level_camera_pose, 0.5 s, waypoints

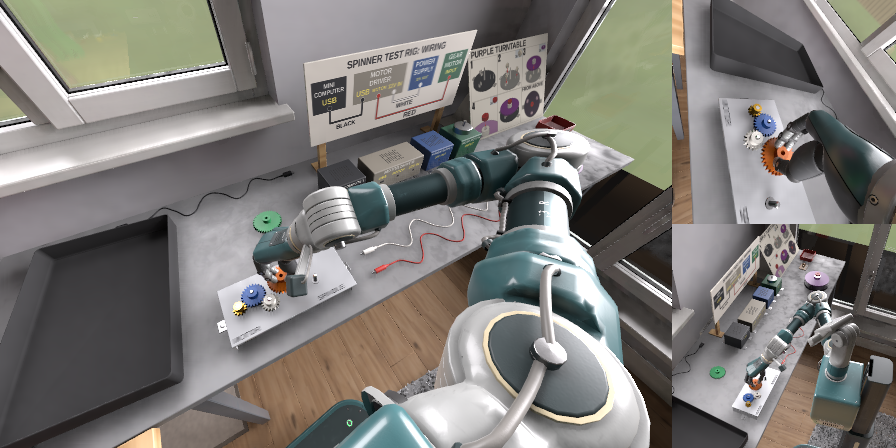R -113 473 258, 0 100 0, -97 -1 26, 14, tips 15 33 124, 24 60 126, 6 64 125, -10 43 56, -22 42 51. Base. Camera 555, 0 77 64, 100 0 0
R472618314500600500403499526014t500500500i500500500m500500500r500500500l500500500 B500500500

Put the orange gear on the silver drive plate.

R472624314500600500403499526000t501510497i499495498m500495499l501499501
